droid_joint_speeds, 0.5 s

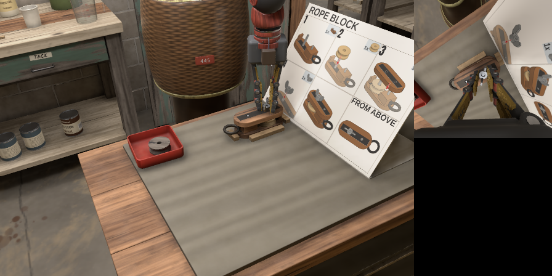R joints -15 19 45 97 -1 17 26, 486 119 85, 1 0 -100, 18 98 0, 20. Torso joints 424. Camera 1369 -144 621, -81 9 -57, 16 99 -7

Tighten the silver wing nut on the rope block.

[0.00, 0.01, 0.00, 0.00, 0.01, 0.01, 2.00, 1.00, 0.000]
